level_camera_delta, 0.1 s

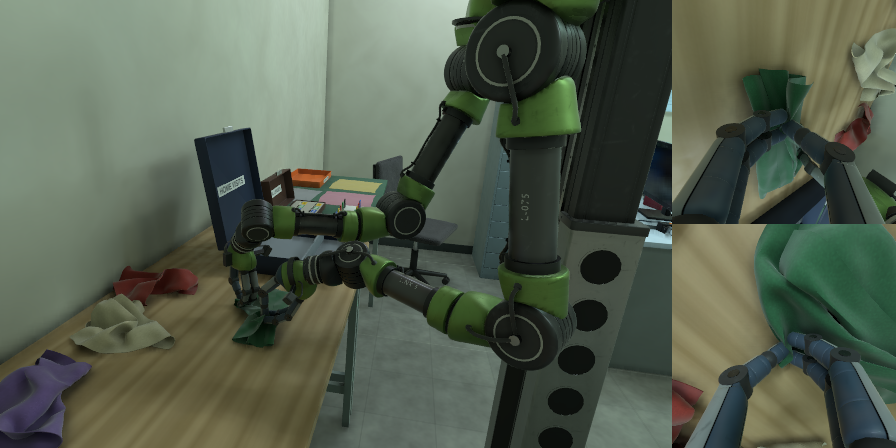R -214 518 949, 0 100 0, 72 0 -70, 0, tips 0 -3 146, 12 12 147, -12 10 147. L -127 482 820, -56 82 14, -81 -57 14, 0, tips 0 6 145, 12 -5 146, -12 -3 147. Base. Camera 1356, 1 31 95, 100 -5 0

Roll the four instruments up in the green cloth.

R501503501500500500500t500518490i500484494m500486493 L500500500t500478488i500516492m500518491 B500500500
